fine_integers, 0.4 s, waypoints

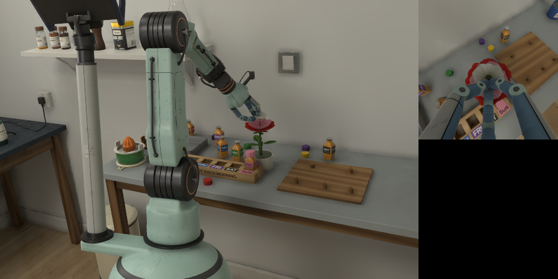R 438 -124 214, 44 -45 -77, -89 -32 -32, 0, tips 0 -5 147, 7 5 147, -9 6 147. Base. Camera -973 -440 702, 88 31 -37, 30 -95 -7
43821,-12374,21372,22648,-17712,10211,37,0,-493,14681,725,479,14671,-930,573,14690,0,0,0

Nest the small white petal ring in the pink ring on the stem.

43610,-12285,20764,22625,-17566,10625,27,0,4,14447,192,98,14361,-350,186,14394,-9,-16,1
